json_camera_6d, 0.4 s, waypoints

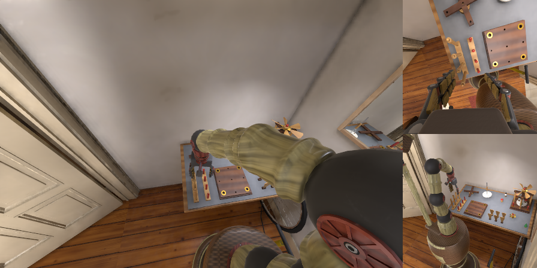R 1 210 705, 0 67 74, 100 5 -4, 79. Base. Camera 909, 0 -69 -72
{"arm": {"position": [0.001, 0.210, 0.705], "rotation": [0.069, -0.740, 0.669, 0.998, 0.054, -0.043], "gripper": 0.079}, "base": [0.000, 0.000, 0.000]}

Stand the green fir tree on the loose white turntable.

{"arm": {"position": [0.106, 0.205, 0.722], "rotation": [0.107, -0.762, 0.638, 0.994, 0.072, -0.082], "gripper": 0.039}, "base": [0.000, 0.000, 0.000]}
